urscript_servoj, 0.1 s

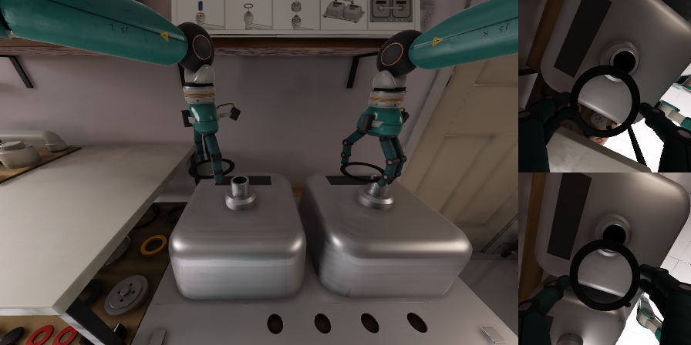R joints 82 50 -77 66 -91 78 10, 576 -260 63, -1 -1 -100, -91 -40 2, 96, tips 0 -57 145, 12 56 146, -12 56 146. L joints 87 35 -76 64 -95 81 -105, 575 118 72, 1 1 -100, -88 -47 -1, 94, tips 0 57 145, 12 -55 146, -12 -55 146. Torso joints 472. Base. Head 0 30. Camera 198 1 269, 87 0 -50, 0 -100 0
servoj([1.4386, 0.8783, -1.3358, 1.1602, -1.5935, 1.3694, 0.1662]) # right
rq_move(61) # right
set_thumb([0.000, -0.057, 0.145]) # right
set_index([0.012, 0.056, 0.146]) # right
set_middle([-0.012, 0.056, 0.146]) # right
servoj([1.5226, 0.6180, -1.3291, 1.1231, -1.6524, 1.4052, -1.8288]) # left
rq_move(64) # left
set_thumb([0.000, 0.057, 0.145]) # left
set_index([0.012, -0.055, 0.146]) # left
set_middle([-0.012, -0.055, 0.146]) # left
set_torso([0.472])
set_base([0.000, 0.000, 0.0000])
set_head([0.0002, 0.5219])

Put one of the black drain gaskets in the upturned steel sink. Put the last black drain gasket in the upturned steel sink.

servoj([1.4399, 0.8770, -1.3365, 1.1612, -1.5945, 1.3706, 0.1690]) # right
rq_move(63) # right
set_index([0.012, 0.055, 0.146]) # right
servoj([1.5214, 0.6208, -1.3284, 1.1253, -1.6520, 1.4042, -1.8297]) # left
rq_move(67) # left
set_thumb([0.000, 0.056, 0.145]) # left
set_index([0.012, -0.054, 0.146]) # left
set_middle([-0.012, -0.054, 0.146]) # left
set_base([0.001, -0.020, -0.0001])
